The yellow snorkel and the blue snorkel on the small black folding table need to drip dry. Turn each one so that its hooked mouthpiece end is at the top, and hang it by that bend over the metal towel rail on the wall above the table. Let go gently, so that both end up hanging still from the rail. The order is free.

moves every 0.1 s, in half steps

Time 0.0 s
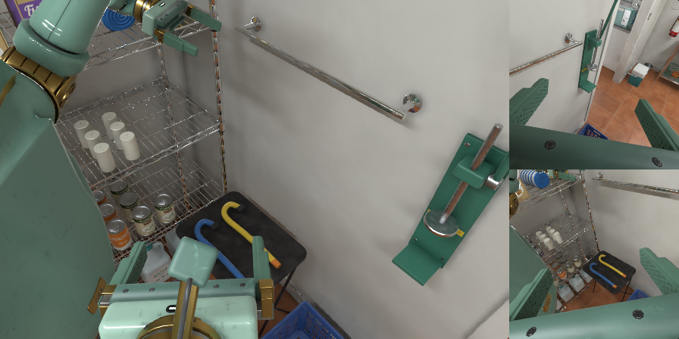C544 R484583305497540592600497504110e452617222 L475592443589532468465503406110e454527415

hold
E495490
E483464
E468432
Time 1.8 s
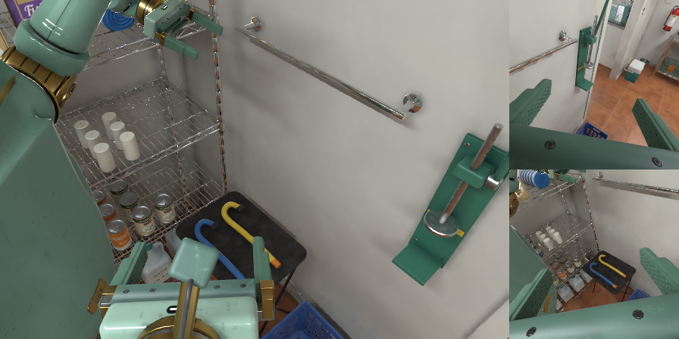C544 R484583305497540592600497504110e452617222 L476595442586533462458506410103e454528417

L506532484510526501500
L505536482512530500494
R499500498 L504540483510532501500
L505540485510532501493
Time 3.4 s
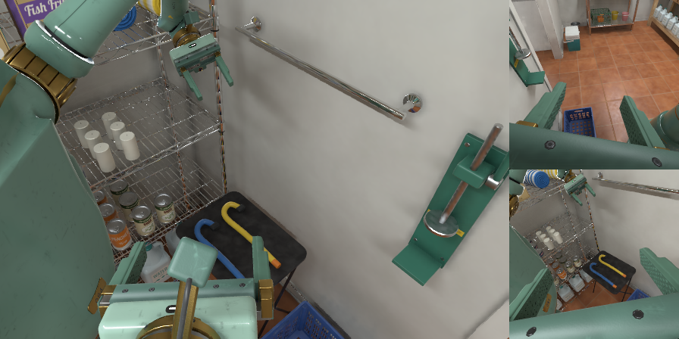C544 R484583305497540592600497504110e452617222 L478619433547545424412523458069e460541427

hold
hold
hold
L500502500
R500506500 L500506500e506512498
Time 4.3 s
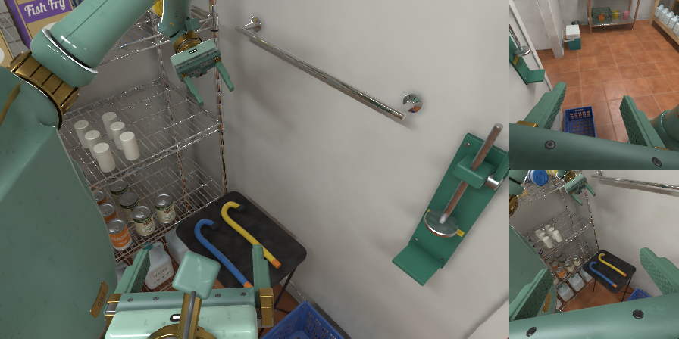C544 R484588305497540592600497505110e451619220 L478623434548545425412523458069e463547426

R500540500e498532489 L500540500e513552494
R498546501e496538491 L500546500e514556496
R500552500e493540490 L500554500e516560499
R500546500e496538491 L500546500e512552500
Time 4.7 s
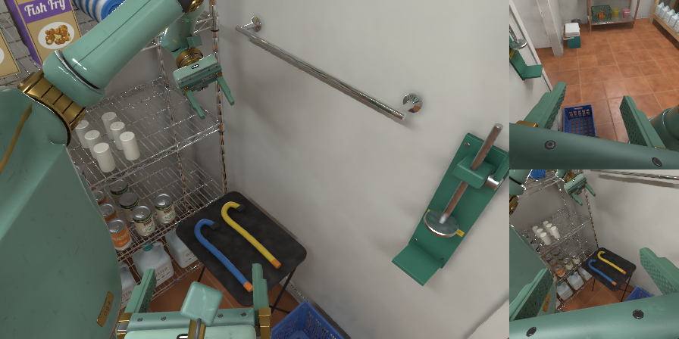C544 R484598305497540592600497504110e451627217 L478634433548545425412523458069e467560425

R500542500e498538494 L499542498e509550499
R499538498e501536494 L499538498e508544497
R499536498e501534494 L500536500e506542498
R500540500e501536494 L498538501e507544500
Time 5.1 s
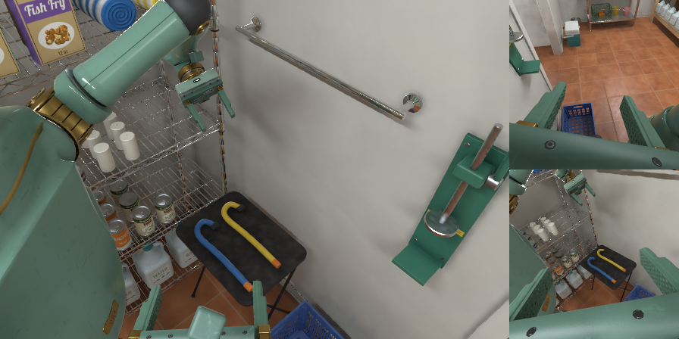C544 R484607305497540592600497504110e450635216 L478643433547545425412523458069e468569424

R498538501e501536494 L498538501e507544500
R498536501e502536496 L500538500e506544498
R500540500e502538496 L500540500e509544499
R500536500e502536496 L499536498e506540498
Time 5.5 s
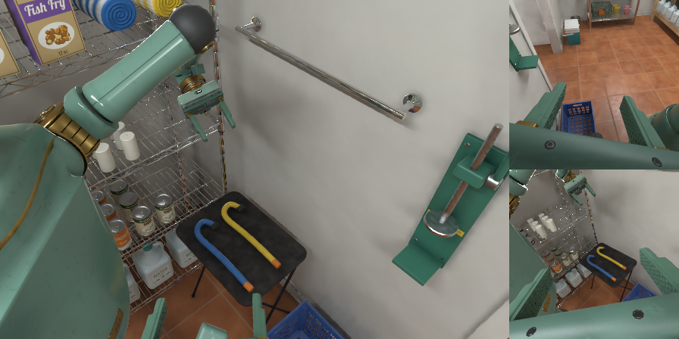C544 R485616305497540592600497504110e451643215 L479651434548545425412523458069e470579424

R499536498e504536495 L499536498e504540500
R499540498e504540495 L500540500e507544500
R500546500e501542494 L500546500e510550501
R500542500e502540496 L500542500e508546502
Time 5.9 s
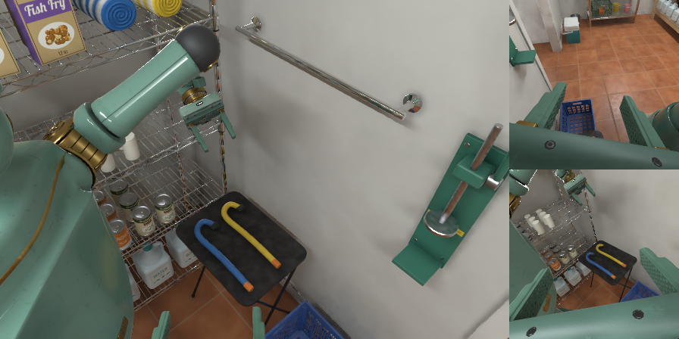C544 R485625305497540592600497504110e451652214 L479660433548545425412523458069e472589424

R500540500e504540495 L498540501e507542500
R500538500e507538496 L498538501e507542500
R498542501e504542495 L499542498e508546502
R500540500e504540495 L500540500e508542502
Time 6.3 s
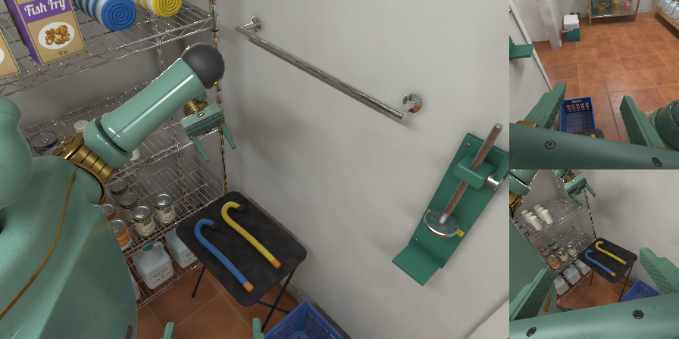C544 R485634305497540592600497504110e452661213 L478669433548545425412523458069e473598424

R500538500e504538495 L500538500e508542502
R499538498e507538496 L500538500e507540500
R499540498e507540496 L500540500e508542502
R500542500e507542496 L499542498e510546501
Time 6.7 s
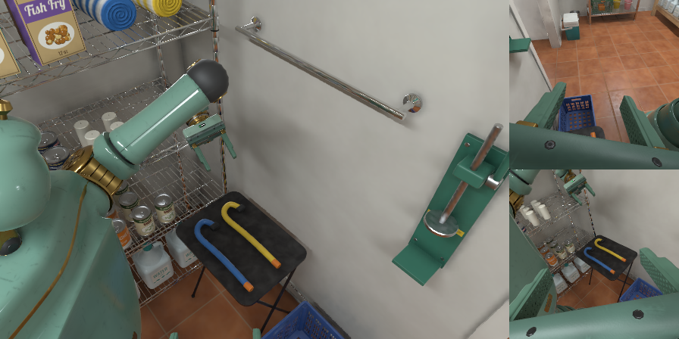C544 R485643305497540592600497504110e453669212 L479678433547545424412523458069e475608424

R498540501e507542496 L500540500e510544501
R498540501e507540496 L498540501e509544503
R500540500e506540494 L497540499e509544503
R500542500e506540494 L500542500e511544502
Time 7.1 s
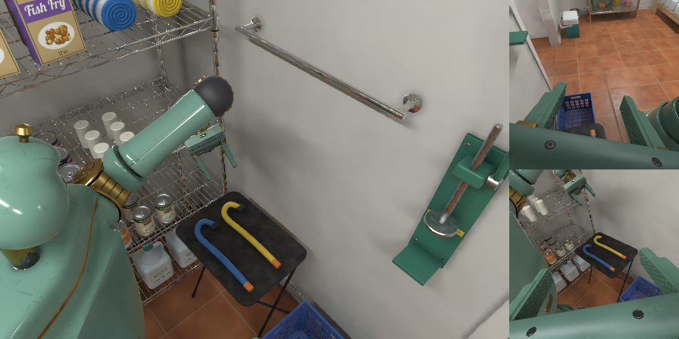C544 R485652305497540592600497504110e455678211 L479687433548545425412523458069e477617425

R499542498e506542494 L500542500e511544502
R497538499e508540495 L498540501e509542503
R498538501e508540495 L498540501e511542502
R498538501e508538495 L499538498e511540502
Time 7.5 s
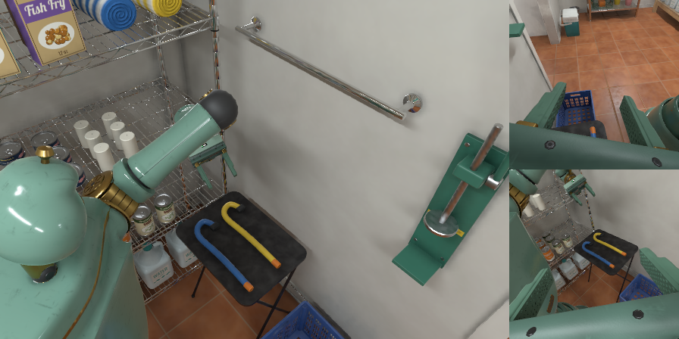C544 R485661305497540592600497504110e456687210 L479696434548545425412523458069e480627426

R498538501e507540493 L499538498e511542502
R499536498e510538493 L498536501e511540502
R497530499e513536494 L498530501e508536502
R497524499e514528496 L497524499e507528500
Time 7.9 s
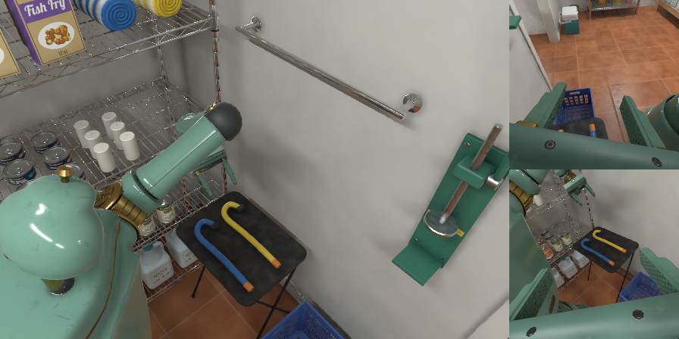C544 R485669305497540592600497504110e459695208 L479704434548545425412523458069e482635426

R497516499e507518496 L497516499e506520501
R497508499e501506497 L498508501e506514501
hold
R498502501
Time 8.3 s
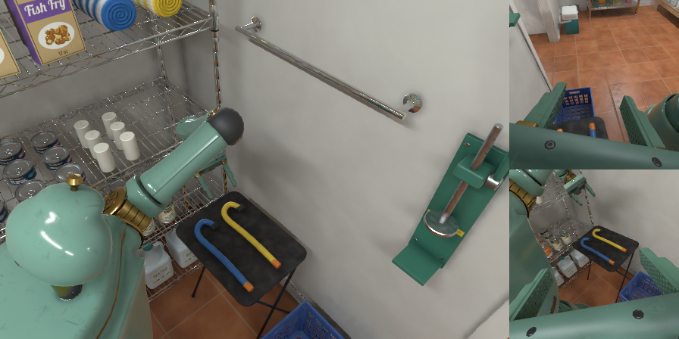C544 R484671305497540592600497504110e460697208 L478706434548545424412523458069e483638426

hold
hold
hold
L497504499500506500500
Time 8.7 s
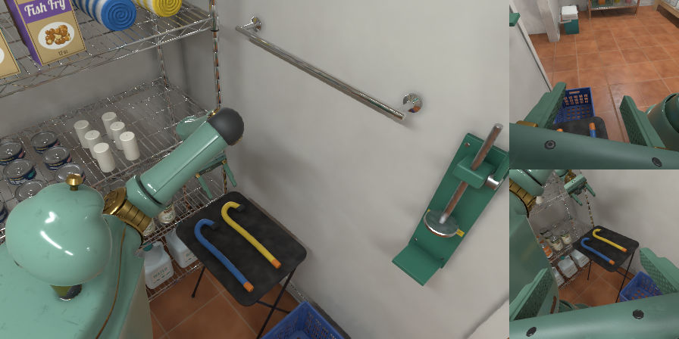C544 R484671305497540592600497504110e460697208 L478706434547545424412523459069e483638426

L494510502501514497500e492502513
L491518504500522496500e489504519
L489524505500528496500e491510520
L485528507501534497500
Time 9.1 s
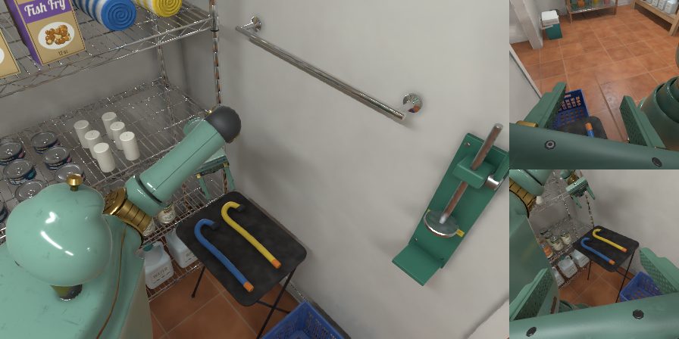C544 R484671305497540592600497504110e460697208 L476711434534544417407525475069e481640430

L484530508502536496500
L485532507502538496500
L485532507502538496500
L484532508502538496500
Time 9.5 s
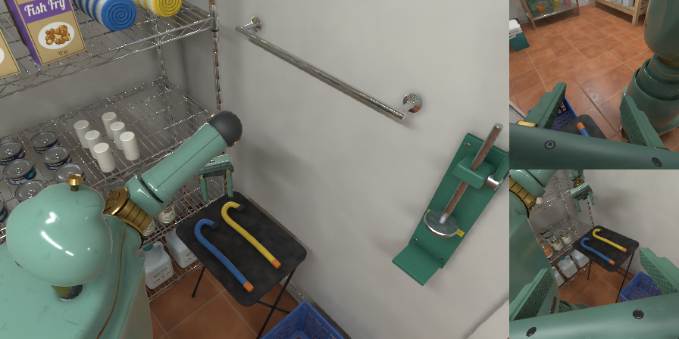C544 R484671305497540592600497504110e460697208 L473718436510544411404528503069e481645433

L484534508504538495500
L485536510505538497500
L487536509505538497500
L487538509505536497500
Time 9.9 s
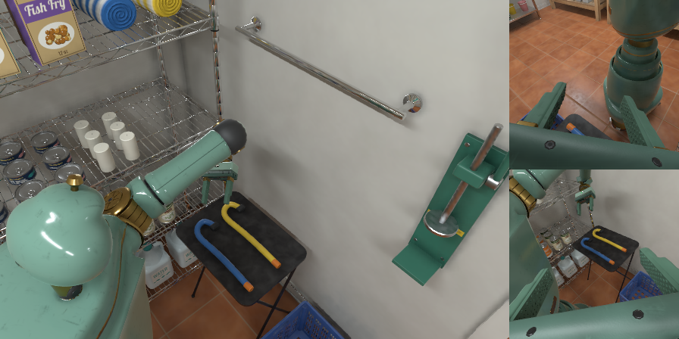C544 R484671305497540592600497504110e460697208 L470726438485546413410531531069e484652433

L488538510505538497500
L488538510507538496500
L488540510507538496500
L488542510507538496500
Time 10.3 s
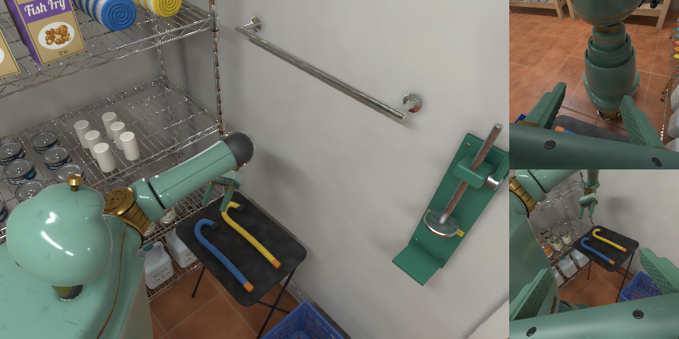C544 R484671305497540592600497504110e460697208 L467734441463550422423531556069e489659429

L488542510507538496500
L488542510508538497500
L488542510508536497500
L490544511508536495500
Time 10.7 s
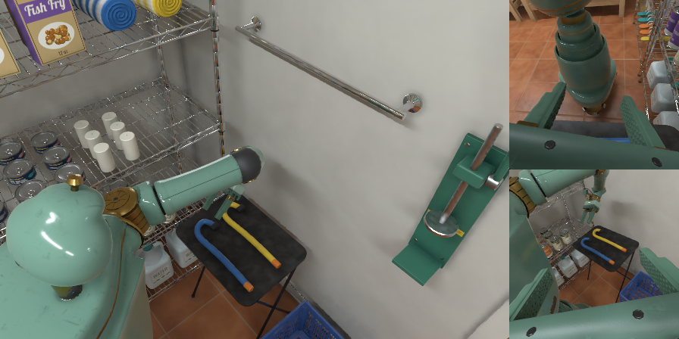C544 R484671305497540592600497504110e460697208 L465744443444555438443530577069e494667423

L490544511508538495500
L490544511508538495500e518528465
L492546510508538495500e515526461
L492548510508538495500e516532454
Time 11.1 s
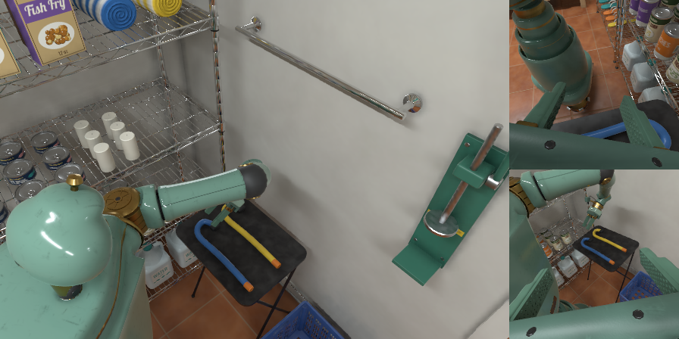C544 R484671305497540592600497505110e460697208 L463754445431560459469527591069e497673415

L492548510508538495500e515538450
L494548509507536493500
L495550510507538493500e510542446
L495552510508538495500e507550438
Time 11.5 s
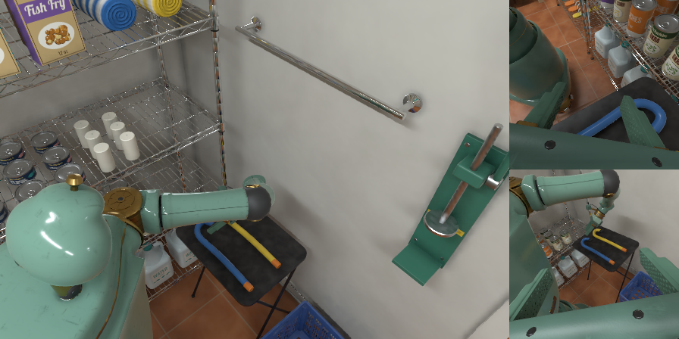C544 R484671305497540592600497504110e460697208 L462765448426565483497522597069e500682404

L495550508508536495500e502544441
L494552506509538492500e500536448
L495554508509538492500
L497556507509538492500
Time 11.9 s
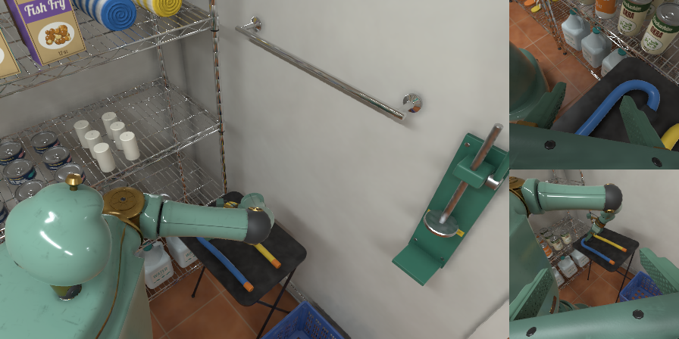C544 R484671305497540592600497505110e460697208 L461777449428569507525516596069e500691392

L498554504506536491500e491540449
L498556504506536491500e486548445
L498556504509538492500e483546449
L497558502509538492500
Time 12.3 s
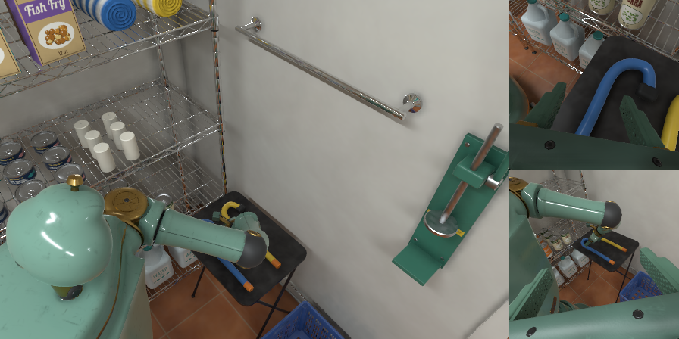C544 R484671305497540592600497504110e460697208 L461789450437571531551509585069e497701381

L498558501508536490500
L500554500506534491500
L499548498505530492500
L499536498505522492500
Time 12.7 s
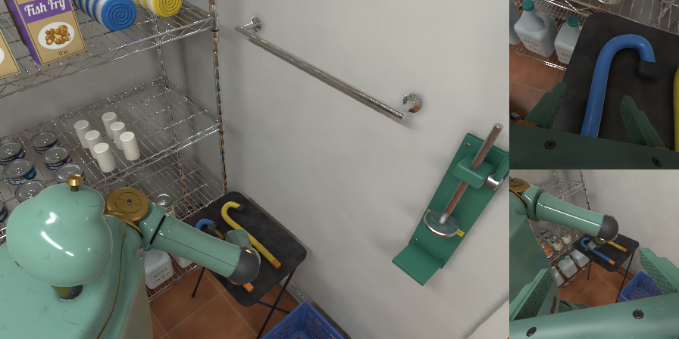C544 R484671305497540592600497504110e460697208 L460801450450573547570502571069e493709374

L499524498504514495500
hold
L500502500
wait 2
L500500500
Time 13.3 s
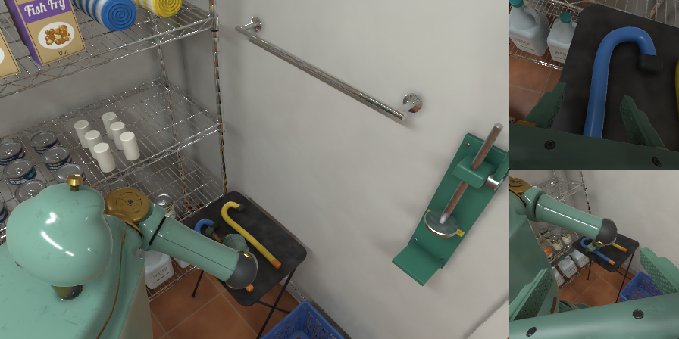C544 R484671305497540592600497504110e460697208 L461803450453573550573500568069e491711373

L503504501
L505508504
L505510504500502500500
L502508503
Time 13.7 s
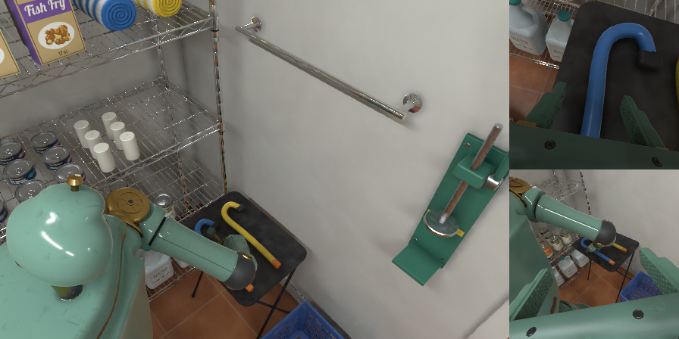C544 R484671305497540592600497504110e460697208 L462805451454573550574500568069e490713373

L504508502
L504508502499500498500
L504510502
R498498501 L504510502
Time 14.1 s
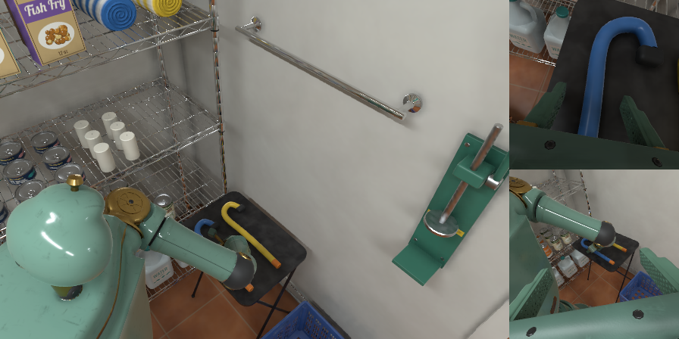C544 R484671305497540592600497504110e460697208 L463807451454573550574500567069e489714374

L501510502
L500510500
L500512500
L500512500
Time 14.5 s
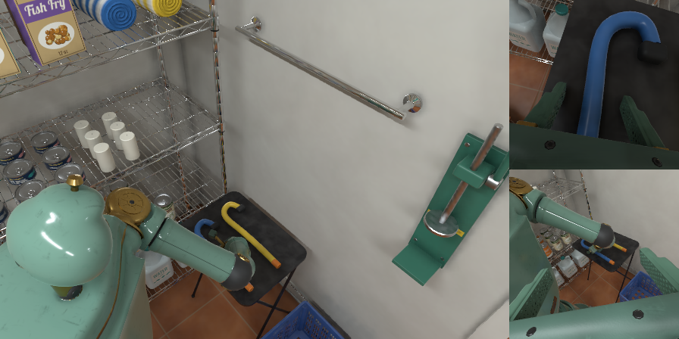C544 R484671305497540592600497504110e460697208 L463809451454573550574500568069e488717374

L500510500
L500500500
hold
hold
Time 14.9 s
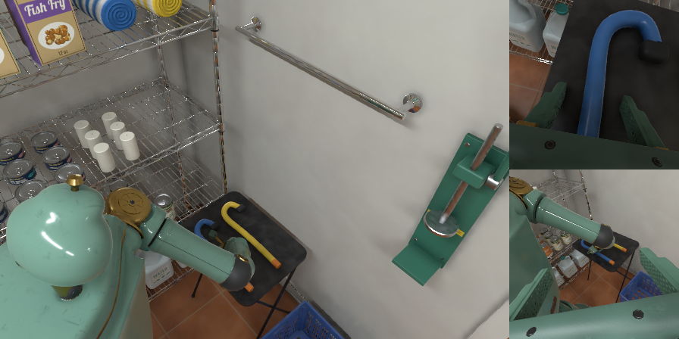C544 R484671305497540592600497504110e460697208 L463810451454573550574500567069e488717374

hold
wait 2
L500498500500500500460
L500496500500500500460
L498496501500500500460
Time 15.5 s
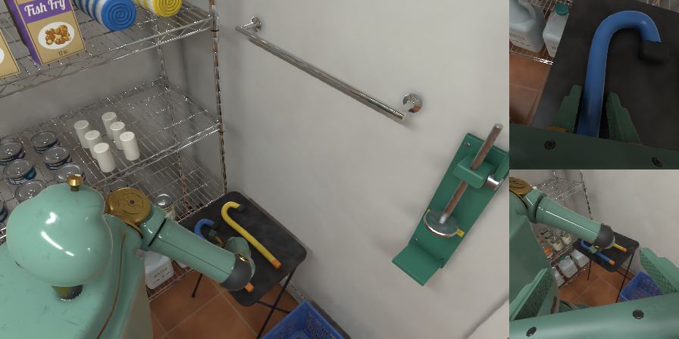C544 R484671305497540592600497504110e460697208 L463809451454573550574500567027e488717374

L498500501500500500467
L500500500
hold
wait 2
L500482500
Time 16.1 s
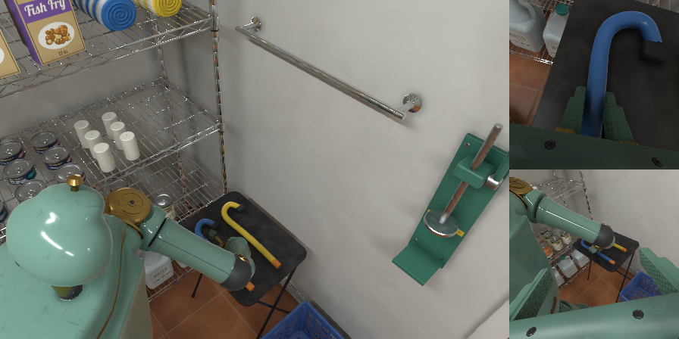C544 R484671305497540592600497504110e460697208 L463809451454573550574500567023e488717374

L500462500
L500436504501500502500
L505416511505500504500
L510404522512502507500
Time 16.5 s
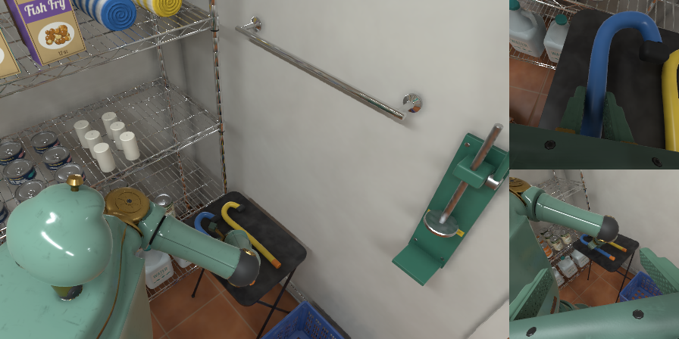C544 R484671305497540592600497504110e460697208 L464797452454572551574500567023e493707372

L515398533518502510500
L522396545523502514500e499484472
L526398552526504514500
L528400558527506516500
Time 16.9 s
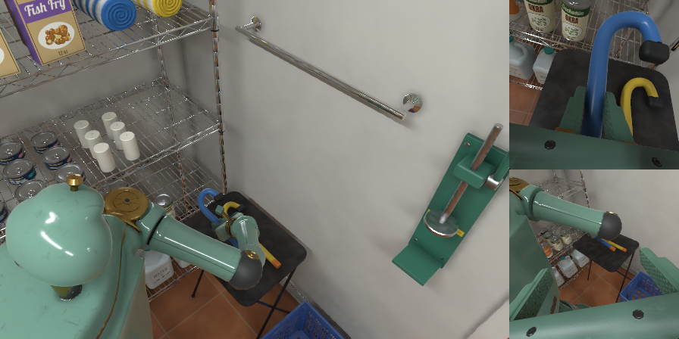C544 R484671305497540592600497505110e460697208 L468774461450560562576496565023e494702367

L530400557530506516500
L531400556531506518500
L529400555530506516500
L529398555530506516500e498514511
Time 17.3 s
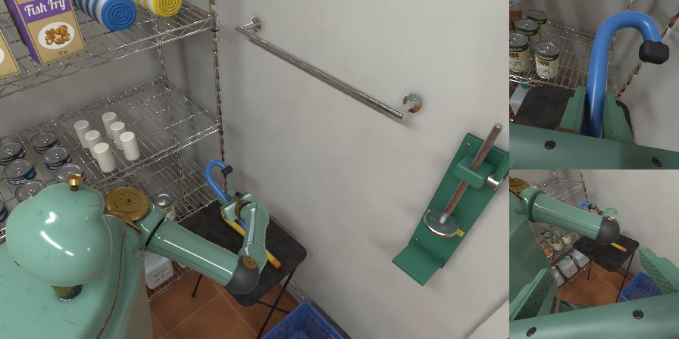C544 R484671305497540592600497504110e460697208 L475753473446539575579492561023e492706366

L525396550530506516500e499514513
L523392547530506516500e497516514
L519390545530506516500e496516517
L517388541533506517500e496516519
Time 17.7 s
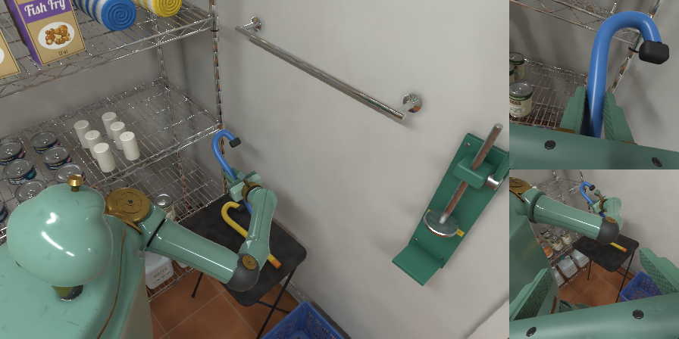C544 R484671305497540592600497504110e460697208 L480730484446515583582489556023e492708370

L514388536531506515500
L510386534530506516500
L505386530530506516500
L503386527530506516500
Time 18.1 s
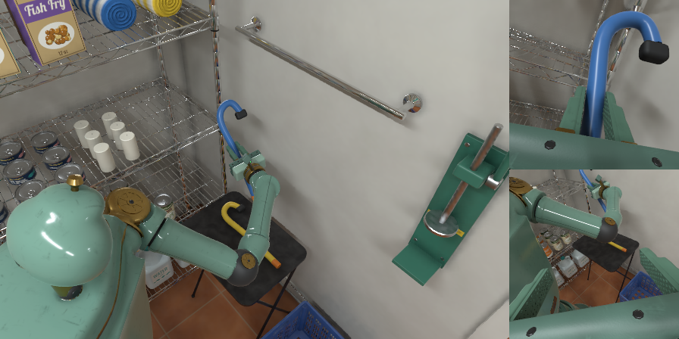C544 R484671305497540592600497504110e460697208 L482705491449490586586487550023e492711374

L502384522530506516500e497512528
L499382520530506516500e499510532
L496382517530506516500
L495384515530504516500
